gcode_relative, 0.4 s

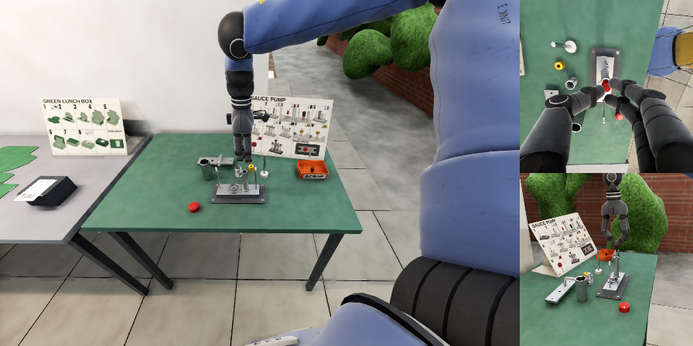R 659 -177 205, -5 1 -100, -93 37 5, 1, tips 0 -14 176, 15 13 179, -15 7 177. Camera 133 -34 610, 69 -26 -67, -36 -93 0

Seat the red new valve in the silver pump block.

G91 G1 X14.8 Y48.1 Z-65.0 A0.0 B0.0 C0.0 S0.1
M100 (thumb) 0.0 3.6 -1.1
M100 (index) 0.0 -2.3 -0.1
M100 (middle) 0.0 -1.3 -0.8
